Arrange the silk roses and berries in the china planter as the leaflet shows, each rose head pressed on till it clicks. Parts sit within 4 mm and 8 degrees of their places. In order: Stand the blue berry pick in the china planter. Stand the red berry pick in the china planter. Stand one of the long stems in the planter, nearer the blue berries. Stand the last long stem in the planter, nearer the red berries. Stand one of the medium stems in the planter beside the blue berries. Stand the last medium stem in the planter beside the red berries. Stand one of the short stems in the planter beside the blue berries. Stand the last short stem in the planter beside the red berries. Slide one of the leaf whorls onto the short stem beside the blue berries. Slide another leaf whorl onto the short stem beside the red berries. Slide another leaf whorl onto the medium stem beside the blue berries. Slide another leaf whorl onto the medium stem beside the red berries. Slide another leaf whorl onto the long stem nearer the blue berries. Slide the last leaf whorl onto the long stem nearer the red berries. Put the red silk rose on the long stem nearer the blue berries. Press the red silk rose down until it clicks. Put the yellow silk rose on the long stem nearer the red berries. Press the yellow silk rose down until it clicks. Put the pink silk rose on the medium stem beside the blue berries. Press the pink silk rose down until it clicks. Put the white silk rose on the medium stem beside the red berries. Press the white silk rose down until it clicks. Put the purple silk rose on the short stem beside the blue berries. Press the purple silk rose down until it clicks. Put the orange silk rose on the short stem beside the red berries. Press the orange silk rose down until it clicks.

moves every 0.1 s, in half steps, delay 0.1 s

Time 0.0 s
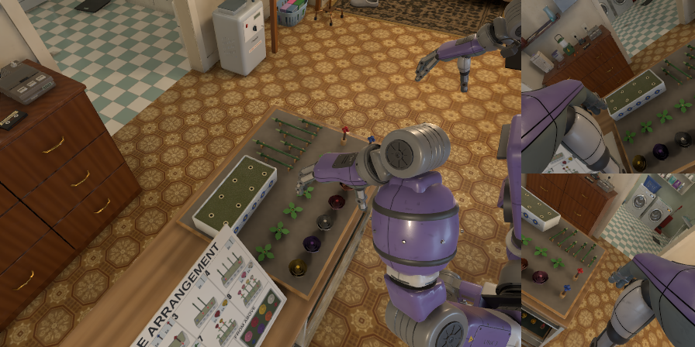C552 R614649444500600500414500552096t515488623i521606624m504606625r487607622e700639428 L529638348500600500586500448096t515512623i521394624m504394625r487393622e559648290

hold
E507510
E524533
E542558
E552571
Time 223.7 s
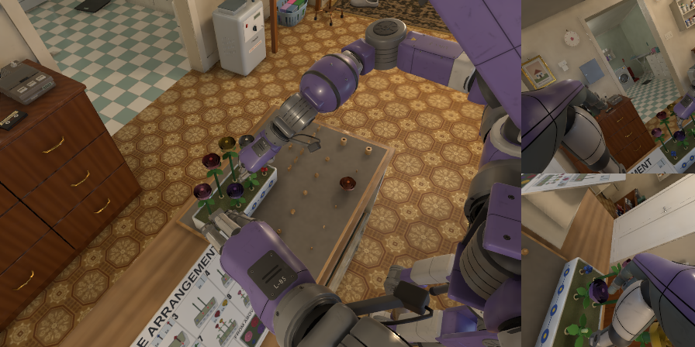C552 R488676395477592531422502437044t515507625i515588626m506543574r490540566e572618445 L494600300477588542560547436096t515512623i521394624m504394625r487393622e570605223

R606520525502484503500e588508555
R604528522502482503500
R604536522502480503500
R603540520503480505500
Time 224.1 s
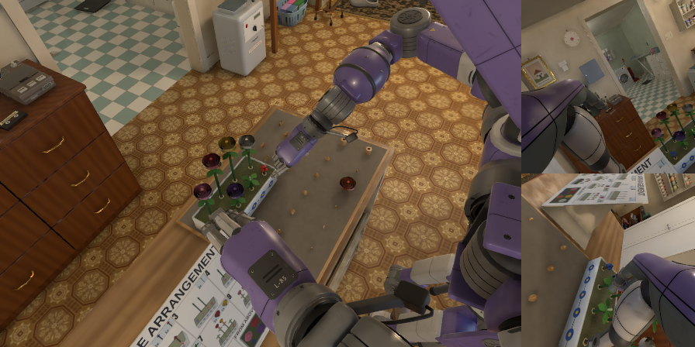C552 R510680401470591529430500428047t515504625i514589626m506543574r490540566e591620457 L494600300477588542560547436096t515512623i521394624m504394625r487393622e570605223

R600542520503480505500
R599544518502482503500
R599544518502482503500
R599546518502482503500
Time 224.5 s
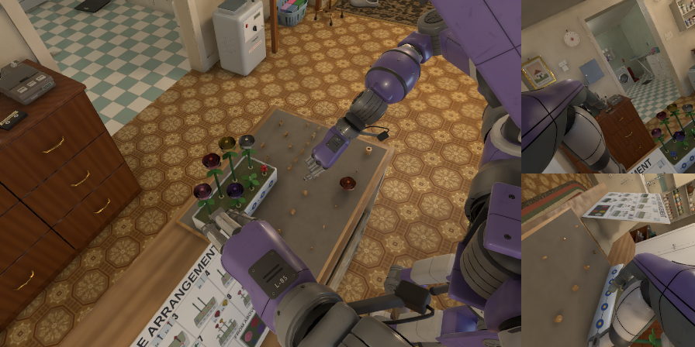C552 R531688405463589527441500419047t515504625i514589626m506543574r490540566e612623462 L494600300477588542560547436096t515512623i521394624m504394625r487393622e570605223

R593546517502482503500
R584552514502484503500
R568558513502488503500
R542558507
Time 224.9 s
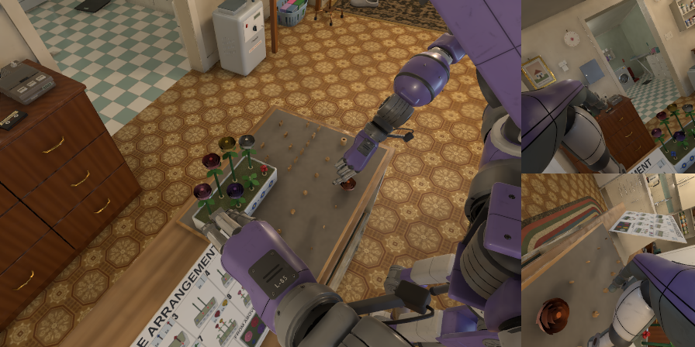C552 R550698408456587523453500412047t515504625i514589626m506543574r490540566e632624462 L494600300477588542560547436096t515512623i521394624m504394625r487393622e570605223

R518552504500498500500
R506532501
R500512500
hold
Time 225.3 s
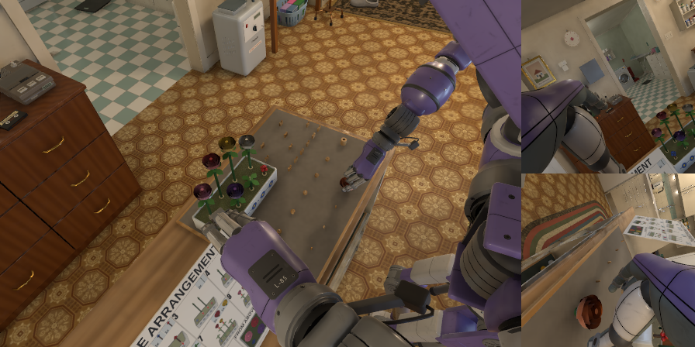C552 R556708409455586522455500411047t515504625i514589626m506543574r490540566e636627461 L494600300477588542560547436096t515512623i521394624m504394625r487393622e570605223

hold
R498514501t500501500
R498528501t500507500i500495500
R500530500t500511500i500491500
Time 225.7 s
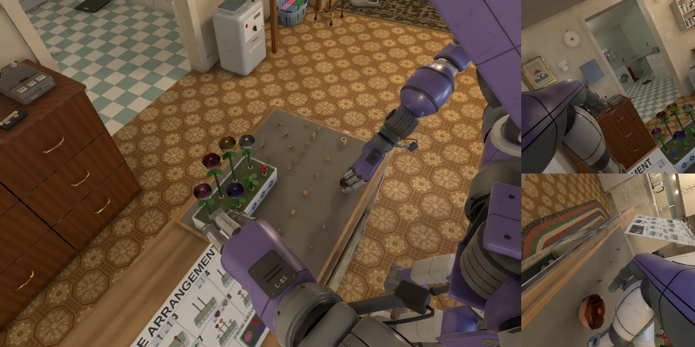C552 R556710409455586522455500411047t515504625i514589626m506543574r490540566e635628461 L494600300477588542560547436096t515512623i521394624m504394625r487393622e570605223

R500522500t500510500i500491500
R500510500t500509500i500491500
R500504500t500509500i500489500
Rt500509500i500489500
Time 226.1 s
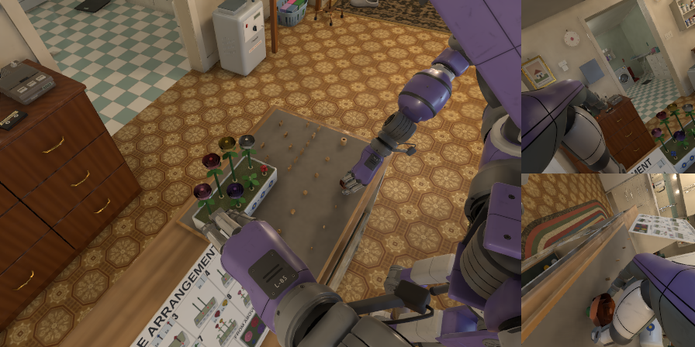C552 R556714409455587522455500411030t515516625i515579626m506543574r490540566e634631461 L494600300477588542560547436096t515512623i521394624m504394625r487393622e570605223

Rt500507500
Rt501500499i501496499
Rm500500499r500500499
Rm500500498r500500498
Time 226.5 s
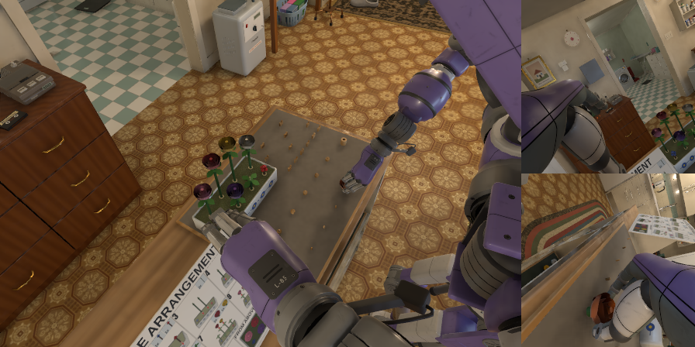C552 R556714409455587522455500411025t515518625i515574626m506543574r490540566e634631461 L494600300477588542560547436096t515512623i521394624m504394625r487393622e570605223

hold
hold
R500496500
R500480500
R498460501
